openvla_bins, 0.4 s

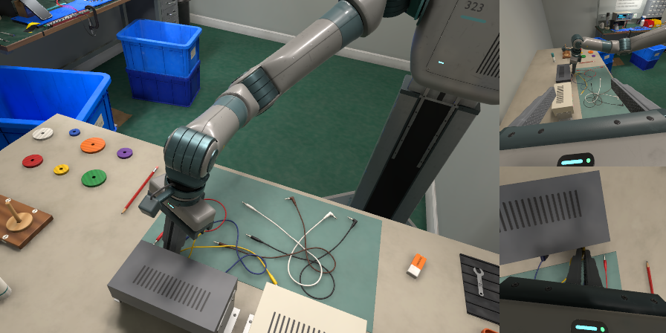R -162 178 669, -26 78 57, -75 -54 39, 6. L 321 86 365, -83 -3 56, 44 -67 61, 128. Camera 629, 8 -73 -68

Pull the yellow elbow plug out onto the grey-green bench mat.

127 130 129 131 130 129 0 128 128 128 128 128 128 255
